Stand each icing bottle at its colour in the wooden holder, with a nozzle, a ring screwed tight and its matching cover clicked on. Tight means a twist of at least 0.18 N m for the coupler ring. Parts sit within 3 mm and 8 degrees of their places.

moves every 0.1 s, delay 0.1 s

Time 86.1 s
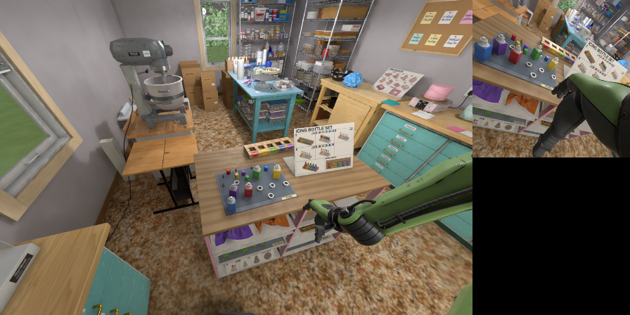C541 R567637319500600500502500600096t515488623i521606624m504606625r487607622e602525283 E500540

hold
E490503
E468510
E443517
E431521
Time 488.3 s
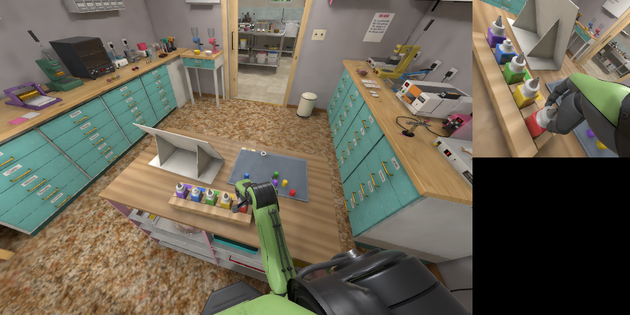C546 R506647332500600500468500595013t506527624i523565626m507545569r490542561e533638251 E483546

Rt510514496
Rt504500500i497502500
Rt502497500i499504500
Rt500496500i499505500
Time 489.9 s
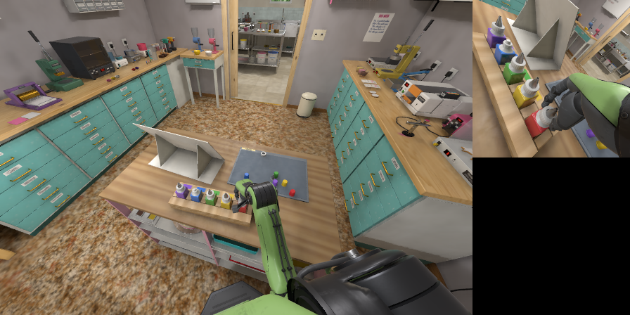C546 R506647332500600500468500595006t500531625i530561626m507545569r490542561e533638251 E483546

Rt514509497i492492496
Rt514510497i492491497
Rt513512497i493490497
Ri495489497
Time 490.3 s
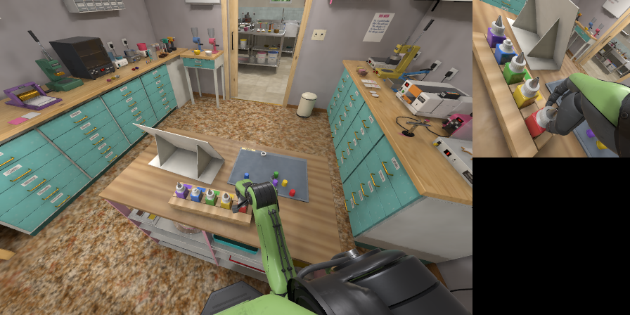C546 R506647332500600500468500595014t508526624i521565626m507545569r490542561e533638251 E483546

Rt505500500i496501500
Rt503498499i498503500
Rt502496499i499505500
Rt498497499i501504499
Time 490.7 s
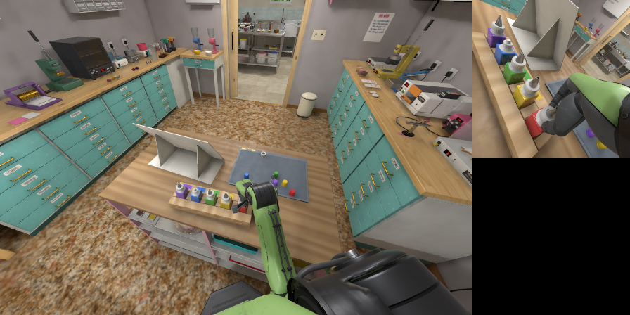C546 R506647332500600500468500595018t514524625i515568626m507545569r490542561e533638251 E483546

Rt491499500i508501500
Rt484504500i515496500
Rt482509500i517492500
R500500500t488510500i511491500
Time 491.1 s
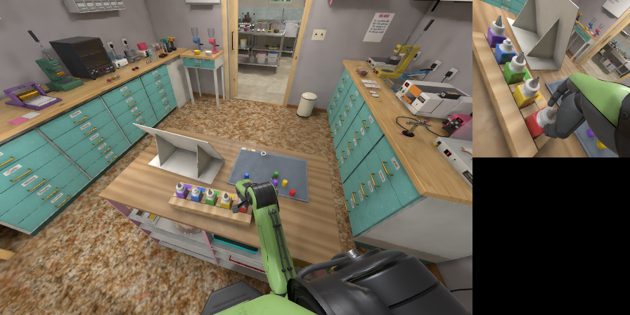C546 R506647332500600500468500595021t506522624i522571626m507545569r490542561e533638251 E483546

Rt498511500i502490499
Rt508513500i495488498
Rt511513499i492487496
Rt512507500i494491497
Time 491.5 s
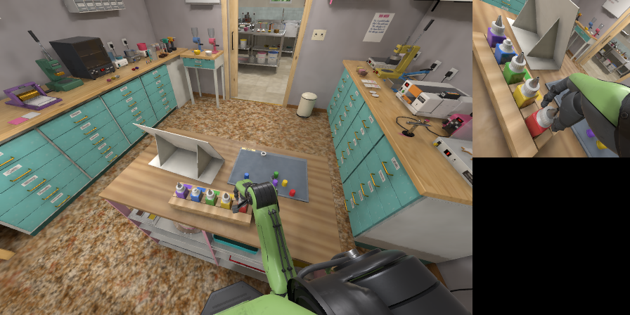C546 R506647332500600500468500595004t497533624i532560626m507545569r490542561e533638251 E483546

Ri494492497
Rt512506499i493492497
Rt513507498i492492496
Rt514508497i492492496
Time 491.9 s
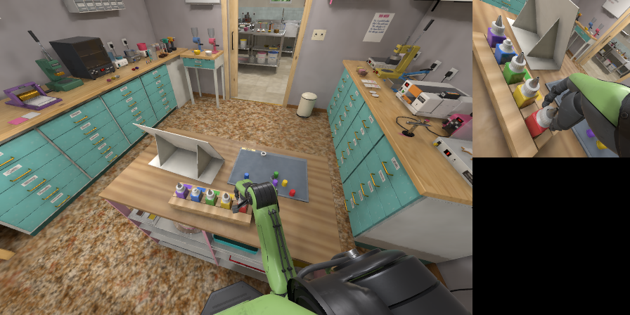C546 R506647332500600500468500595007t500531625i529561626m507545569r490542561e533638251 E483546

Rt514509497i492491496
Rt513511497i492490497
Rt512513497i494489497
hold
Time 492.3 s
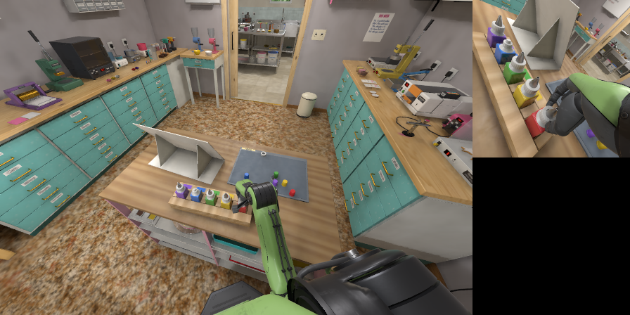C546 R506648332500600500468500595015t509526624i520566626m507545569r490542561e533638251 E483546

Rt503499499i498502500
Rt501496499i498505500
Ri499505500
R500500500t494498500i505503500
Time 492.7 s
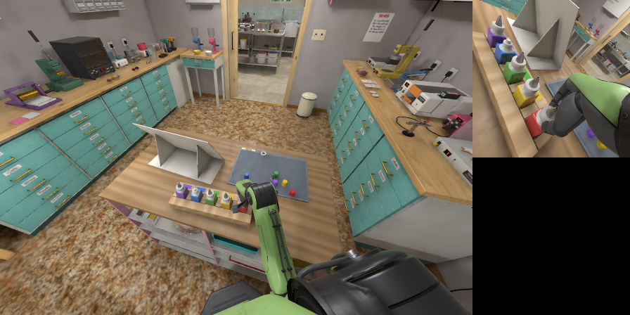C546 R506648332500600500468500595018t515524624i515569626m507545569r490542561e533638251 E483546

Rt487502500i513498500
Rt481507500i517493500
Rt484509500i514491500
Rt494510500i506490499
